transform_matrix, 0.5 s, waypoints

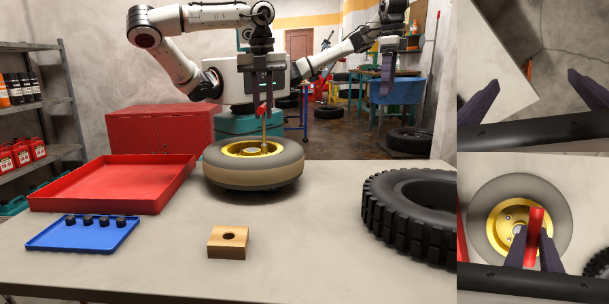R 352 -204 1050, 0 0 -100, 78 62 0, 21. L 470 250 1078, 0 0 -100, -34 94 0, 128. Base. Camera 973 -776 1197, -78 55 -29, 59 80 -6
right matrix: -0.622 0.783 -0.003 0.352 0.783 0.622 0.003 -0.204 0.005 0.000 -1.000 1.050; gripper: 0.021
left matrix: -0.939 -0.344 0.002 0.470 -0.344 0.939 0.002 0.250 -0.003 0.001 -1.000 1.078; gripper: 0.128
base: 0.000 0.000 0.000

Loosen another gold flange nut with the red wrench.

right matrix: -0.152 0.988 0.003 0.351 0.988 0.152 0.004 -0.204 0.003 0.004 -1.000 1.043; gripper: 0.000
